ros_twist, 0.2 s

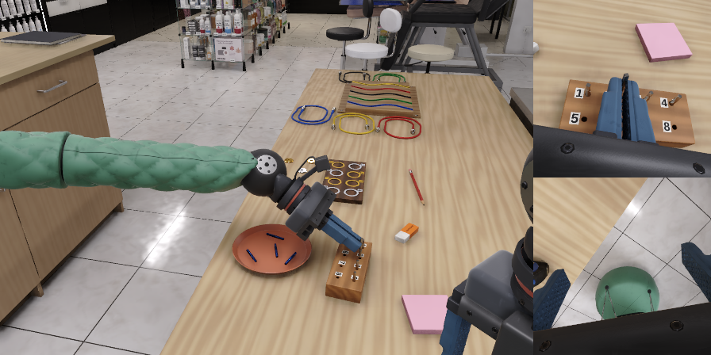R 821 -144 207, 0 0 -100, 0 -100 0, 110. L 1025 224 60, 43 -75 -51, -87 -50 0, 4. Camera 530 -211 547, 50 72 -48, 81 -58 -2

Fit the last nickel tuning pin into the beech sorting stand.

right_twist: {linear: {x: 0.000, y: 0.000, z: 0.000}, angular: {x: 0.00, y: 0.00, z: 0.00}}
right_gripper: {position: 0.110}
left_twist: {linear: {x: -0.001, y: -0.001, z: -0.011}, angular: {x: 0.00, y: 0.00, z: 0.00}}
left_gripper: {position: 0.000}
